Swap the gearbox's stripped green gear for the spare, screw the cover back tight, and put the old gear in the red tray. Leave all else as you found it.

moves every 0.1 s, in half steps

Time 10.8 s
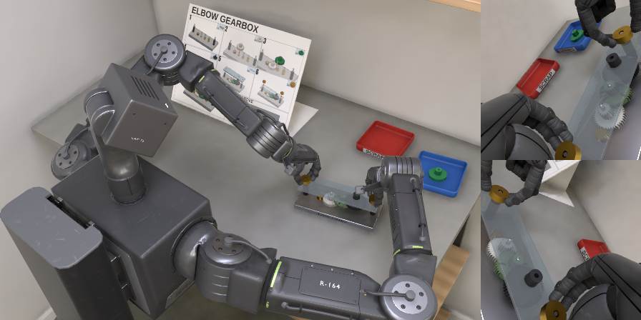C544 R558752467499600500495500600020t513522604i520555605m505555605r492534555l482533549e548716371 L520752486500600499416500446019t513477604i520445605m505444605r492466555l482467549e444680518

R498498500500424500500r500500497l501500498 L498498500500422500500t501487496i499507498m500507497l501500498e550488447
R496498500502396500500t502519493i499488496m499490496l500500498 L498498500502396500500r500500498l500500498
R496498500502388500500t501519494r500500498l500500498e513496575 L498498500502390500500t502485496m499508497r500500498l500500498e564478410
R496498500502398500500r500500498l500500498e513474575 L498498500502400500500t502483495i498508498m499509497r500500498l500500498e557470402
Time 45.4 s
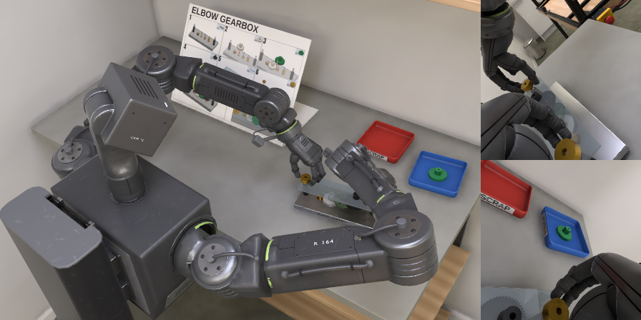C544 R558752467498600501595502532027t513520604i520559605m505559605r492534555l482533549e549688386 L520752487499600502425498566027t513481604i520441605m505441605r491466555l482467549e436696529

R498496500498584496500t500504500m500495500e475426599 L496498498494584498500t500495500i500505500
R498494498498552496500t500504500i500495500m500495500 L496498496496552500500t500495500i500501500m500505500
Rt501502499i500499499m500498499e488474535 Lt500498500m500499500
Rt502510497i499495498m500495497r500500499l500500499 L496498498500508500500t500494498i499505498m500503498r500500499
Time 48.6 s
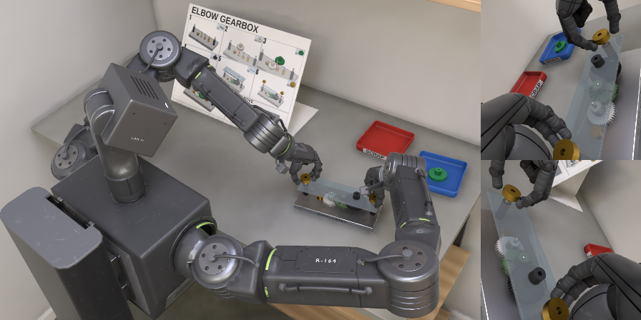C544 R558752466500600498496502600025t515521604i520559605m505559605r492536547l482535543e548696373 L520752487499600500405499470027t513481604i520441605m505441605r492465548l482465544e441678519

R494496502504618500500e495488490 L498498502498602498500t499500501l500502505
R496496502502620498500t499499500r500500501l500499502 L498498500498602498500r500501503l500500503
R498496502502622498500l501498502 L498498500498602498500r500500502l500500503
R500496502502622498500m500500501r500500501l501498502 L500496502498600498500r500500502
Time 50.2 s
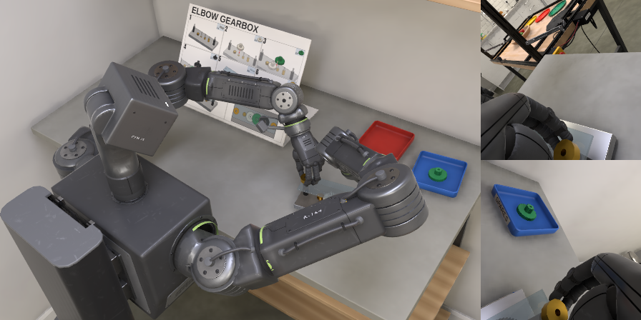C544 R558752467499600500600501500018t513524604i520555605m505554605r492533552l483534547e545678398 L520752487499600500451500587018t513476604i520445605m505445605r492466552l483467547e440704527

R498498500500406500500m500491497r500500498l500500498e509522418 L498498500502408498500r500500498l500500498
R496498500502388500500e519566391 L498498498500390498500
R498498500502384500500r500500498l500500498e518592387 L498498498500386498500r500500498l500500498
R498498498502386500500e508592402 L496498498498390500500e502400468
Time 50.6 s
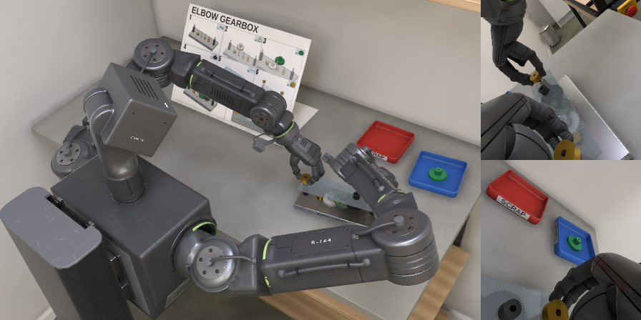C544 R558752467499600499578501563018t512524604i520555605m505555605r492533550l482534545e548686381 L520752487499600501407499538018t512476604i520446605m505446605r492467550l482467545e435688528

R498498498502388500500 L496498500498392500500e514438469
R498498500502388500500t503519494m500490496r499501499l500501499 L496498500498390498500t503478492r500499498l500499499
R498498500502386500500 L498498500500386498500
R498498500504382500500 L498498500502382498500
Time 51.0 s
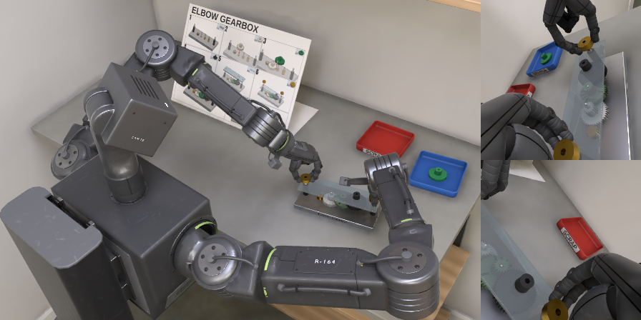C544 R558752466500600498518502598018t512524604i520555605m505555605r491534548l482535544e547695371 L520752487499600499404499471018t512475604i521445605m505445605r492466548l482466544e438679522

R498498500504382500500r500501499l500501499 L500498500502382500500e566484436
R498498500504382502500 L500498500502382500500t502480493m500510496r499499499l500499499e571484425
R496498502502392502500 L498498500502394500500e564510440
R494498502502428502500 L496498500504430500500
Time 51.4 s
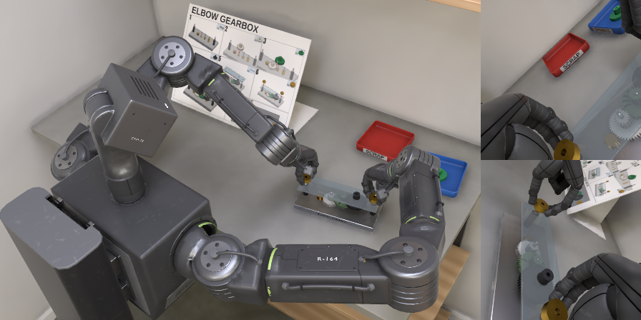C544 R558752466500600500457500590018t513524604i520555605m505555605r492535548l482535543e549698377 L520752487500600499439499420018t513476604i520445605m505445605r492465547l482465543e449677511

hold
Rr500501499 L496498500
hold
hold
R496498500
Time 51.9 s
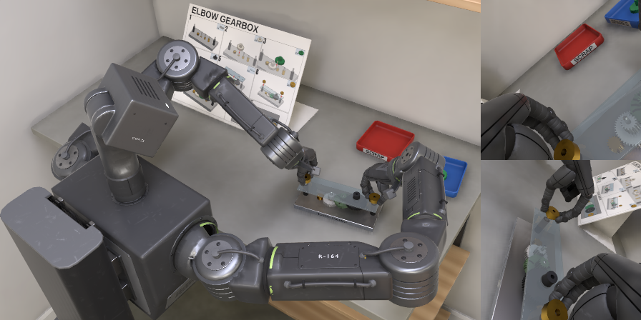C544 R558752467500600500444500583018t512524604i520555605m505554605r492536547l482536543e550699379 L520752487500600500451500413018t513476604i520445605m505445605r491465547l482465543e452679509

R496496500 Le501514508
R498494500 L496496500
R498490500 L496492500
R498488500 L496486500
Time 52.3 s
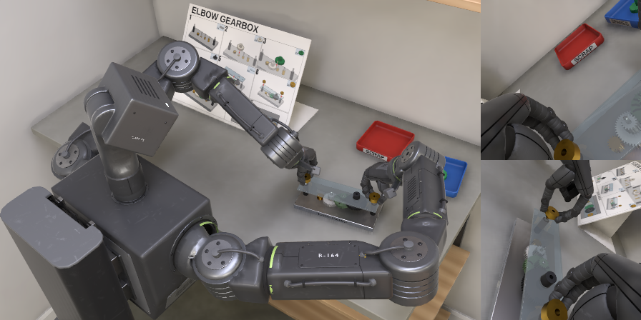C544 R558751467500600500444500583018t512524604i520555605m505554605r492536547l482536543e550699379 L520751487500600500451500413018t513476604i520445605m505445605r491465547l482465543e452680510

R496484500 L498484500
R496484500 L498484500e498488494
R496484500 L498484500e499486492
R498484500 L496486500
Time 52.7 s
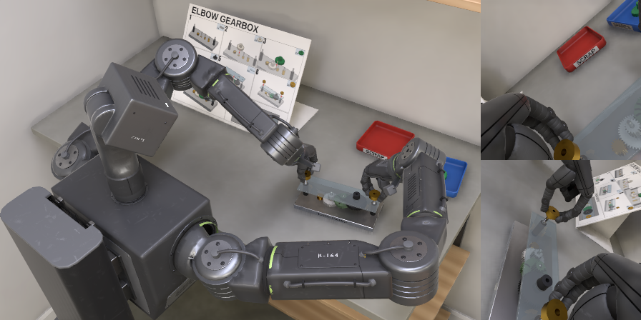C544 R558749467500600500444500583018t513524604i520555605m505554605r492536547l482536543e550698379 L520749487500600500451500413018t513476604i520445605m505445605r491465547l482465543e451678509

hold
hold
L498498500
hold
hold
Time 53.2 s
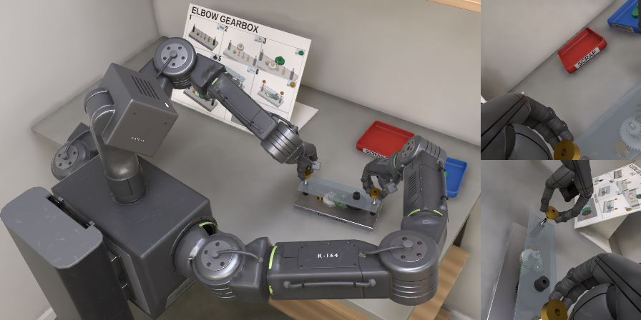C544 R558748467500600500444500583018t513524604i520555605m505554605r492536547l482536543e550698379 L520748487500600500451500413018t513476604i520445605m505445605r491465547l482465543e451677509

hold
hold
R496498500
R496500500
hold
R496498500
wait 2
R498498500 L496498500
R504498496500506500500 L490498501
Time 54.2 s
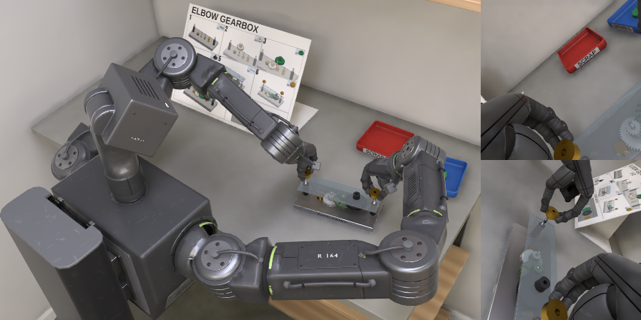C544 R558748467500600500444500583018t513524604i520555605m505554605r492536547l482536543e550698379 L520748487500600500451500413018t513476604i520445605m505445605r491465547l482465543e451677509

R511498493500512500500t503520493m499491497 L484496505500502500500e490484501
R523496485500522500500 L475496510500506500500e480470503
R531496482500532500500 L467496516500508500500e472462504
R538498478500538500500 L454498523500512500500e461468517
